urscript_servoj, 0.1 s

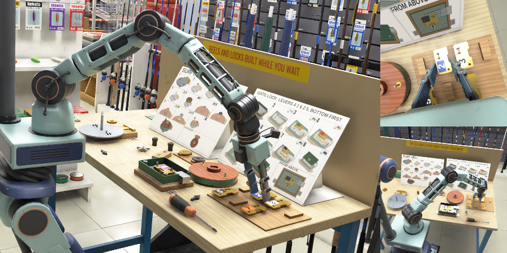R joints 40 50 -16 78 43 46 -81, 515 -450 897, 37 2 -93, 6 -100 1, 41. Torso joints 358. Base. Camera -475 -1557 1480, 53 81 -27, 85 -52 9
servoj([0.6975, 0.8752, -0.2851, 1.3688, 0.7463, 0.8098, -1.4150])
rq_move(179)
set_torso([0.358])
set_base([0.000, 0.000, 0.0000])

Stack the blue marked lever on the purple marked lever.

servoj([0.6951, 0.8649, -0.2888, 1.3691, 0.7408, 0.8184, -1.4083])
rq_move(201)
